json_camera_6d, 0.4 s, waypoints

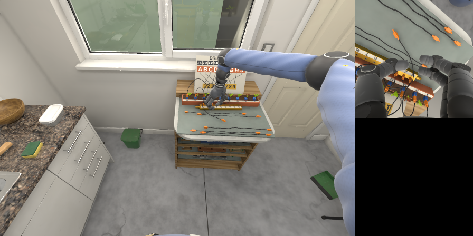R 259 -80 1068, -1 67 74, -90 32 -30, 21, tips 0 -23 158, 15 21 160, -15 21 160. Base. Camera 1711, 0 -68 -73
{"arm": {"position": [0.259, -0.080, 1.068], "rotation": [0.433, 0.669, -0.604, -0.901, 0.316, -0.296], "gripper": 0.021, "thumb": [0.000, -0.023, 0.158], "index": [0.015, 0.021, 0.160], "middle": [-0.015, 0.021, 0.160]}, "base": [0.000, 0.000, 0.000]}

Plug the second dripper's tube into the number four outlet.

{"arm": {"position": [0.283, -0.073, 1.070], "rotation": [-0.270, 0.712, -0.649, -0.963, -0.209, 0.172], "gripper": 0.021, "thumb": [0.000, -0.023, 0.158], "index": [0.015, 0.022, 0.160], "middle": [-0.015, 0.022, 0.160]}, "base": [0.000, 0.000, 0.000]}
